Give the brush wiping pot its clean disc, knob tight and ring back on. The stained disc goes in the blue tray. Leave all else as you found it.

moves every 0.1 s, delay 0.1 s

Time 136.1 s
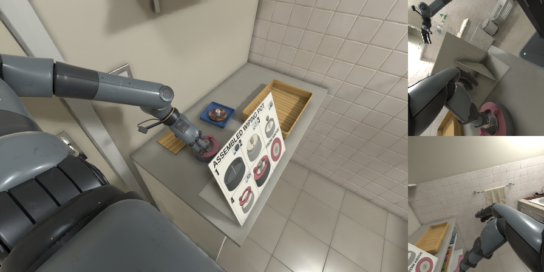C550 R624581270477561575589482542096t517487622i529606623m506607625r482607621e580595151 L490635354527592530424501566070t516497623i527410625m506410625r487460566e406536316 E538549

L497498498501501499500
L497499500
L498500500
hold
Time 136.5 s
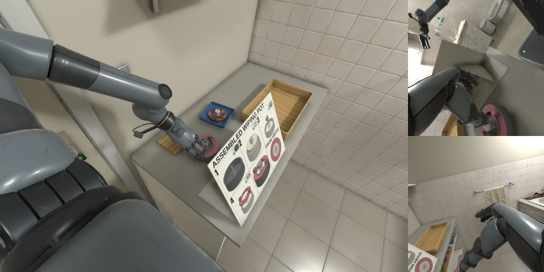C550 R624581270477562575589482542096t517487622i529606623m506607625r482607621e580595151 L488635352529590533426500567070t516497623i528410625m506410625r487460566e411528317 E538549

hold
hold
hold
hold
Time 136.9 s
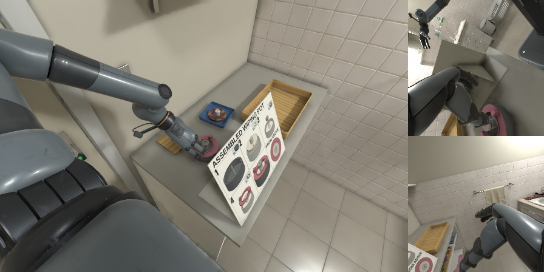C550 R624581270477561575589482542096t517487622i529606623m506607625r482607621e580595151 L488635352529590532426500567070t516497623i527410625m506410625r487460566e410528317 E538549

hold
hold
hold
hold
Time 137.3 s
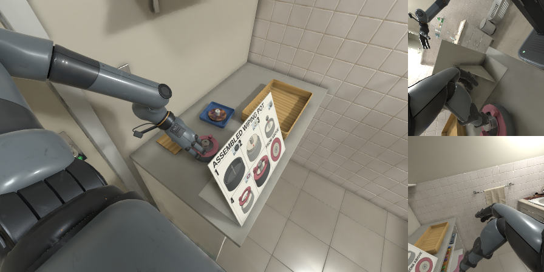C550 R624581270477561575589482542096t517487622i529606623m506607625r482607621e580595151 L488635352529590532426500567070t516497623i527410625m506410625r487460566e410528317 E538549

done
